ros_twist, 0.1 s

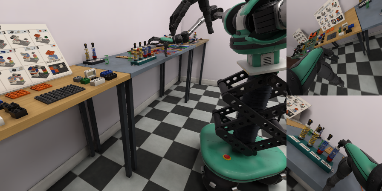R 612 -193 867, 60 7 -80, 80 1 60, 96, tips 16 -36 106, 21 131 106, 4 132 107, -12 131 104, -31 124 85. L 361 432 1021, -1 0 -100, -98 -19 1, 96, tips 15 12 123, 21 -106 124, 4 -106 125, -13 -107 122, -28 -104 102. Base. Camera 352 995 1042, 28 -87 -41, -96 -29 -3

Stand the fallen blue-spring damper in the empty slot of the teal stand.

right_twist: {linear: {x: 0.000, y: 0.000, z: 0.000}, angular: {x: 0.00, y: 0.00, z: 0.00}}
right_gripper: {position: 0.096}
right_thumb: {thumb_x: 0.135, thumb_y: 0.111, thumb_z: 0.056}
right_index: {index_x: 0.080, index_y: 0.020, index_z: 0.000}
right_middle: {middle_x: -0.055, middle_y: 0.044, middle_z: -0.005}
right_ring: {ring_x: 0.000, ring_y: 0.000, ring_z: 0.000}
right_little: {little_x: 0.000, little_y: 0.000, little_z: 0.000}
left_twist: {linear: {x: 0.000, y: 0.000, z: 0.000}, angular: {x: 0.00, y: 0.00, z: 0.00}}
left_gripper: {position: 0.096}
left_thumb: {thumb_x: 0.000, thumb_y: 0.000, thumb_z: 0.000}
left_index: {index_x: 0.000, index_y: 0.000, index_z: 0.000}
left_middle: {middle_x: 0.000, middle_y: 0.000, middle_z: 0.000}
left_ring: {ring_x: 0.000, ring_y: 0.000, ring_z: 0.000}
left_little: {little_x: 0.000, little_y: 0.000, little_z: 0.000}
cmd_vel: {linear: {x: 0.000, y: 0.000}, angular: {z: 0.00}}
